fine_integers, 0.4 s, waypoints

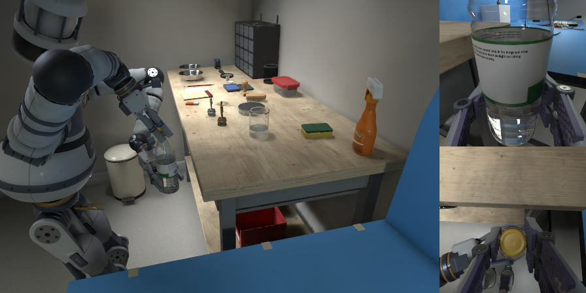R 316 -122 1007, 50 3 -87, 4 -100 -1, 29. L 318 -129 842, 40 -89 -21, -91 -41 -1, 59. Camera 317 -929 1352, 18 87 -45, 98 -22 -3
31622,-12192,100670,-30184,-543,-8053,2925,31786,-12879,84181,16926,-11067,13833,5889

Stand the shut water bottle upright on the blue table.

31614,-12261,100756,-30229,-390,-8013,0,31863,-12868,84242,16910,-11054,13837,9909
